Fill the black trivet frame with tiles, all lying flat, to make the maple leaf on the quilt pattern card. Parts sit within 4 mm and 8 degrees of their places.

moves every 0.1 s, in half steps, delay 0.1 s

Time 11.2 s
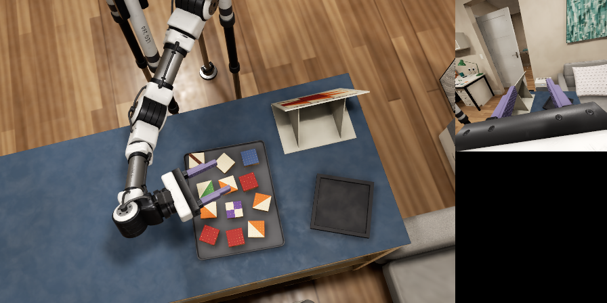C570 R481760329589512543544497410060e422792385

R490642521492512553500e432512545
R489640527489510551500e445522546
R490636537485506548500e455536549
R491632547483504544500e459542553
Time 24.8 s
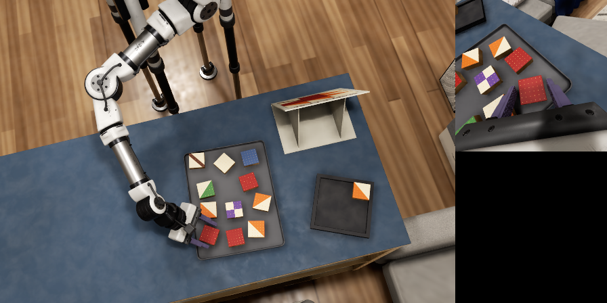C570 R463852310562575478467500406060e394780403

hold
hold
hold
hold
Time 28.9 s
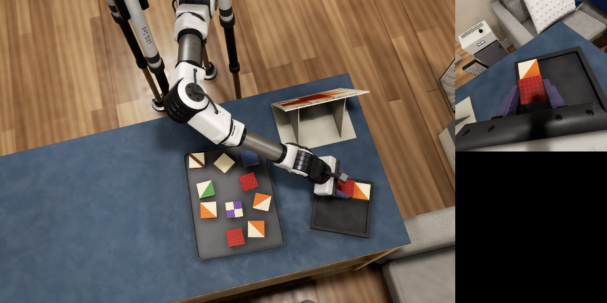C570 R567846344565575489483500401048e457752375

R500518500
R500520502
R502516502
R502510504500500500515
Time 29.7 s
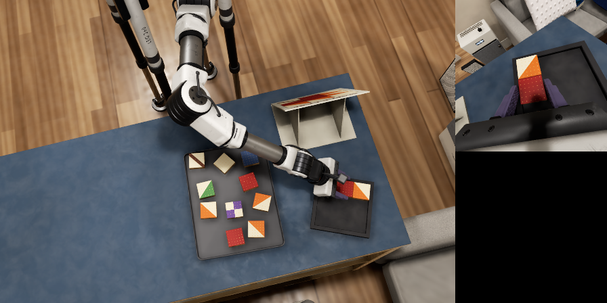C570 R567850344566575489483500401060e459755374

hold
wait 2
R500482500
R496466500
R469456495500500502500
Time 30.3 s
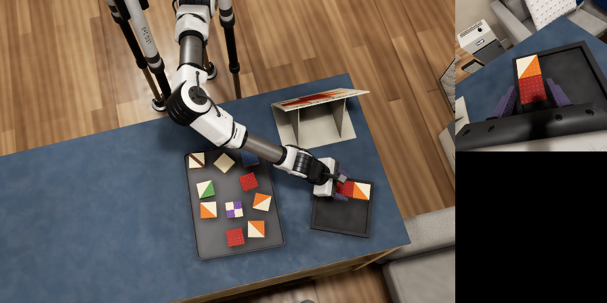C570 R567848344566574489483500401060e458753375

R439460491500502504500
R414468487501502506500
R402476486501502506500
R398484487501502506500
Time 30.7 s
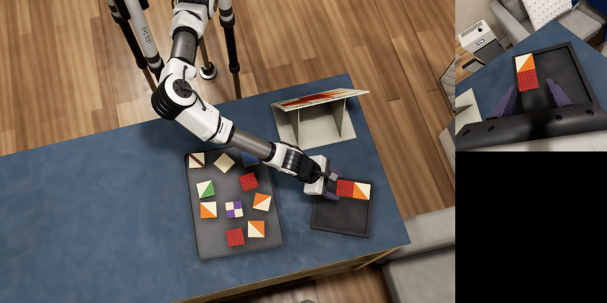C570 R554841343563577488482500402060e444747377

R396490485501502506500
R396496485503502506500
R394502485503504506500
R396506485503504506500
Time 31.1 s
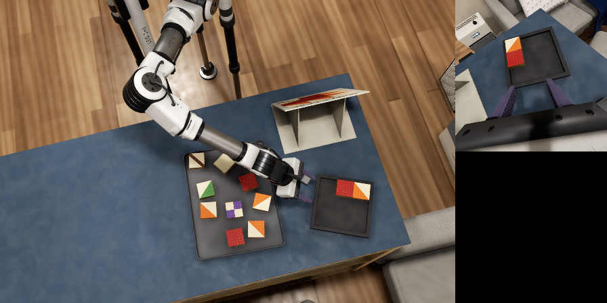C570 R536839340560579488480500402060e431747381

R396510485501502506500
R396516487501502506500
R402522486501502506500
R420526488503502506500
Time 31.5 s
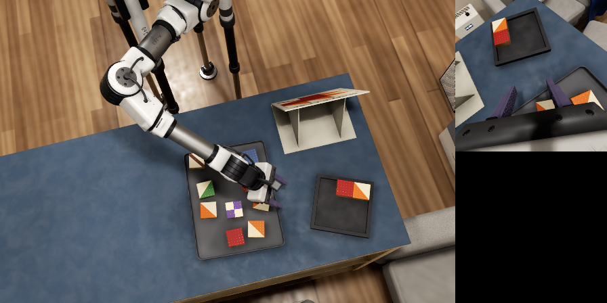C570 R515841337557581487478500402060e415749388

R445526492
R472518497
hold
hold
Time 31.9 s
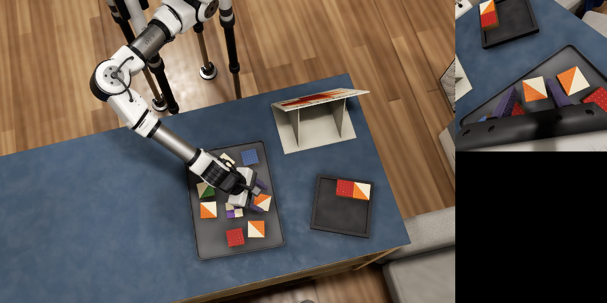C570 R503846336555583488477500403060e408753392

hold
R504522496
R506538495
R506538495
R502520498
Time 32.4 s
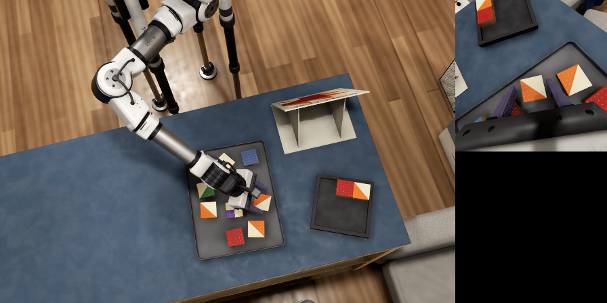C570 R503849335555583488477500403060e409756390

hold
hold
hold
R500500500500500500477
hold
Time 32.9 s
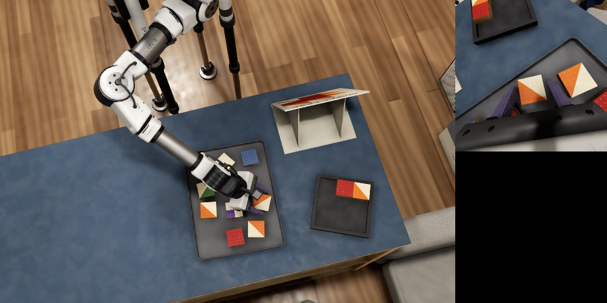C570 R503852335555583488477500403060e409757390

hold
hold
hold
hold
hold
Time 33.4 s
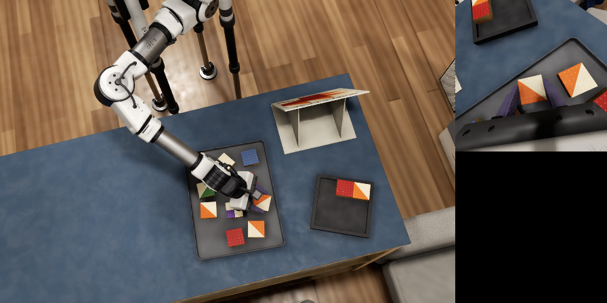C570 R503852335555583488477500403048e409758390

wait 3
R500472500
R502448500
R512444497500512502500
R525462493500526502500
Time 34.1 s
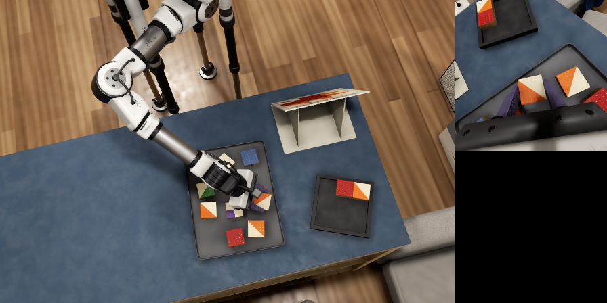C570 R504844335554583486475500403048e410751391

R537476488500538502500e571408484
R541482486500540500500e585410485
R539486488500536500500e593422486
R533490490500530500500e604422493
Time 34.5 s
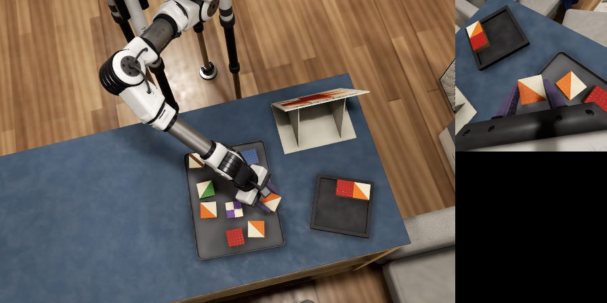C570 R511840332549583474454500411048e421738388

R529494491500528500500e602430497
R531492491500530500500e576458498
R533494492500532500500e523506489
R535494488500534500500e486544481
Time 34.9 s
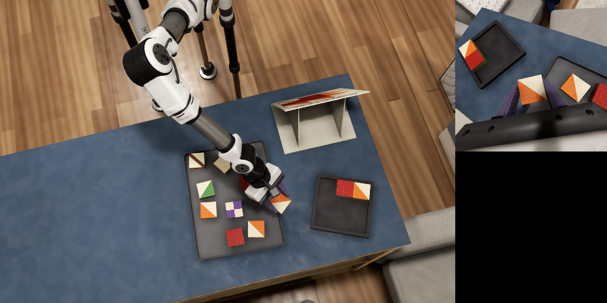C570 R518839331542583464435500424048e440726387

R538494484500538500500e475568475
R544494483500540500500e485576471
R547496485500542500500e501578470
R547498485500542500500e527562471
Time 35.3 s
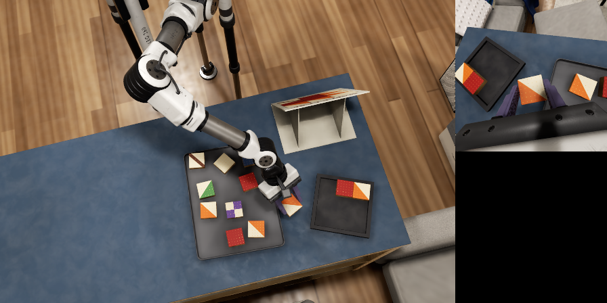C570 R525838328533583455419500441048e437736383

R547502487500542500500
R547504489500542500500
R547506489500542500500
R545508487500542502500
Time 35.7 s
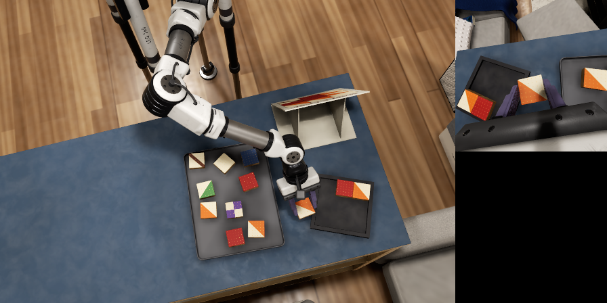C570 R535838325519583448406500467048e445746378

R545510487500542502500
R545512489500542500500
R543516489500542500500
R539520490500540500500
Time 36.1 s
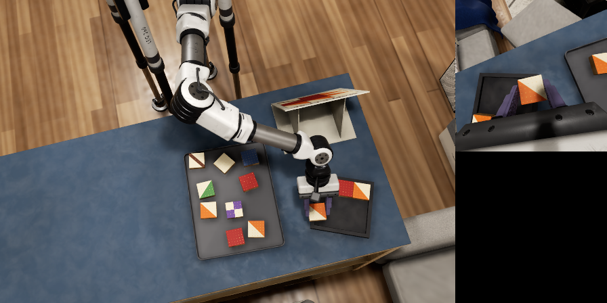C570 R544840322503583445400500496048e461752375

R529522493500534502500
R520518496498524502500
R510510499498512500500
hold
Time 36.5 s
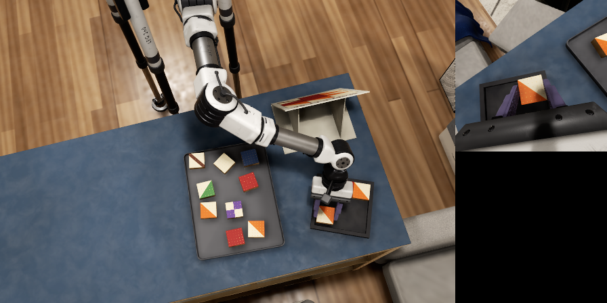C570 R549844321490583445401500517048e475758375

hold
R500502500
R500512498
R500524498498500498500
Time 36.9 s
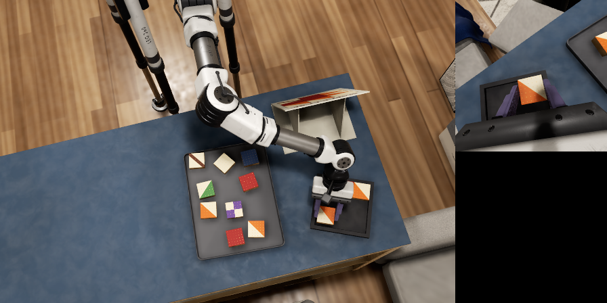C570 R550844321490583445402500517048e476759375

R500526498496500498500
R500520498
R496512496
R494508497500500500514
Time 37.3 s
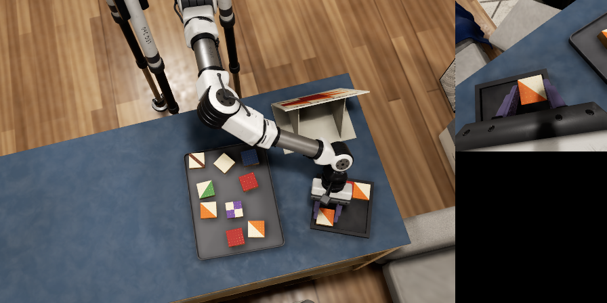C570 R550849320491582443402501517048e476761375

R494504497500500500512
R498502498
hold
hold
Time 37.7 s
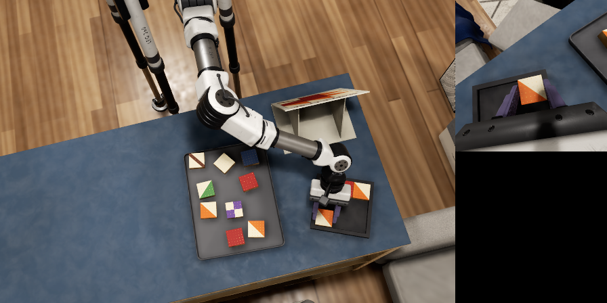C570 R549850320491582443402501517051e476762375

hold
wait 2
R500482500
R496466502500498500500
R469458507500488500500
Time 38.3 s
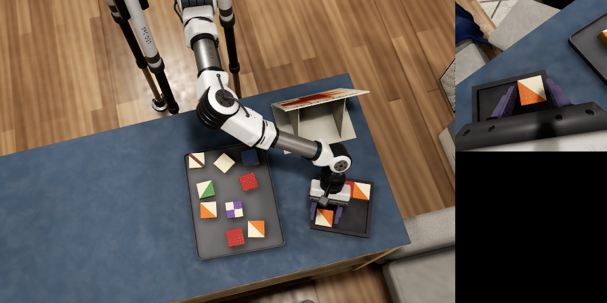C570 R549849320491582443402501517060e475762375

R437464515500478500500
R412470526500470500500
R406476540502468500500e383440513
R405484550502466500500e382448521
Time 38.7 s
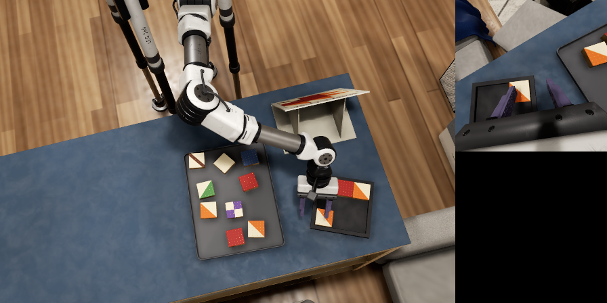C570 R538842323498582442400501505060e461753375

R405490554502466500500e370476526
R407494556500466500500e369488532
R407496556500466500500e376488542
R408498558500466502500e373496552
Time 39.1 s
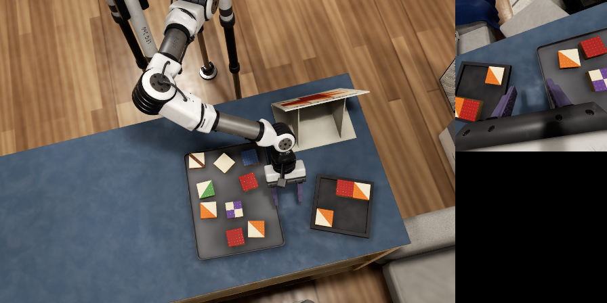C570 R519839334511582444402501481060e435746380

R410500562500466502500e376498562
R410504562502466500500e381506571
R410504562500466500500e388502580
R410508564500466500500e387508593
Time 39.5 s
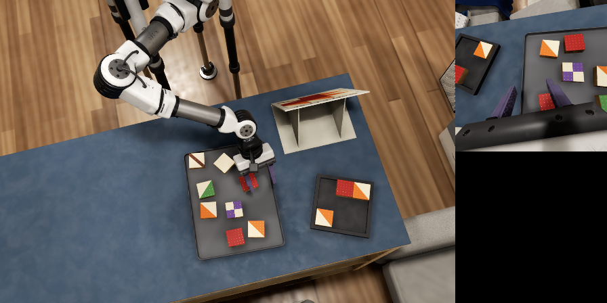C570 R501839346523583449409500458060e411745392

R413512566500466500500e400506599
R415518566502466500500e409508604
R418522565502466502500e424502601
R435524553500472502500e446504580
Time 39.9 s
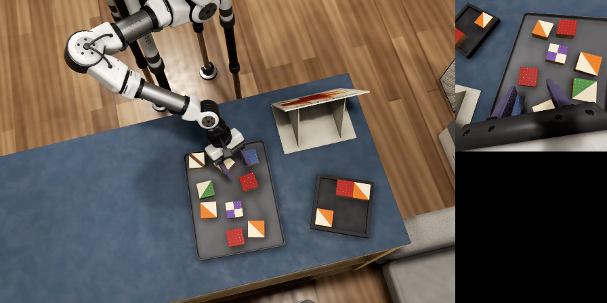C570 R483841359535583456421500438060e390746412

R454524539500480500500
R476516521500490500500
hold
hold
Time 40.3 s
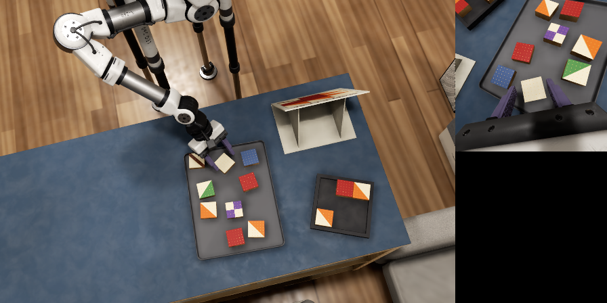C570 R473845368541583461432500427060e382746424

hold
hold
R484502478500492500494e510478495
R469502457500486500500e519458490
